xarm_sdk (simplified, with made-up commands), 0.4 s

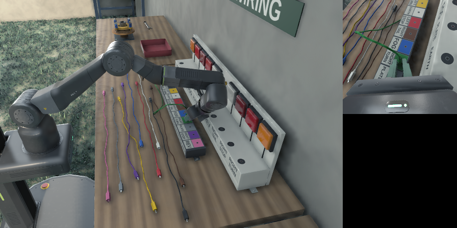R 695 -91 839, -27 58 -77, 91 41 -1, 13. Base. Camera 407 -982 1520, 19 79 -58, 97 -23 0
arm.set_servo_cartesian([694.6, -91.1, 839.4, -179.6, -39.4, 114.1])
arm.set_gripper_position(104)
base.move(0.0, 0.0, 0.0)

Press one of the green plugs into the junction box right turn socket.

arm.set_servo_cartesian([694.2, -91.3, 840.8, -179.5, -39.6, 114.0])
arm.set_gripper_position(189)
base.move(-0.1, 0.0, 0.0)
